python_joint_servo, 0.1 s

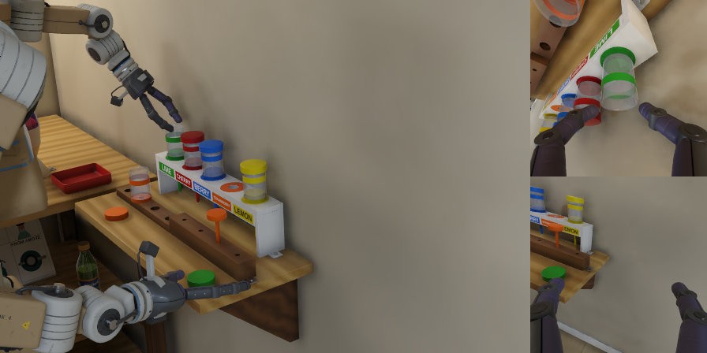R joints -37 5 -7 107 -7 8 78, 329 -196 113, 94 26 -21, 29 -94 16, 126, tips 0 -74 146, 0 74 147. L joints 79 34 -92 21 -53 36 -49, 590 399 193, 44 -45 -78, 71 70 0, 48, tips 0 33 146, 0 -32 146. Torso joints 619. Base. Camera -221 -1208 741, 52 78 -36, 82 -57 -4
right.servo_j([-0.644, 0.084, -0.121, 1.866, -0.117, 0.141, 1.359])
right.gripper.move(0.126)
right.move_thumb(0.000, -0.074, 0.146)
right.move_index(0.000, 0.074, 0.147)
left.servo_j([1.375, 0.593, -1.610, 0.366, -0.926, 0.634, -0.851])
left.gripper.move(0.048)
left.move_thumb(0.000, 0.033, 0.146)
left.move_index(0.000, -0.032, 0.146)
torso.move(0.619)
base.move(0.000, 0.000, 0.000)

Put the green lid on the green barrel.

left.servo_j([1.328, 0.699, -1.269, 0.568, -1.089, 0.346, -0.936])
left.gripper.move(0.067)
left.move_thumb(0.000, 0.043, 0.146)
left.move_index(0.000, -0.042, 0.146)
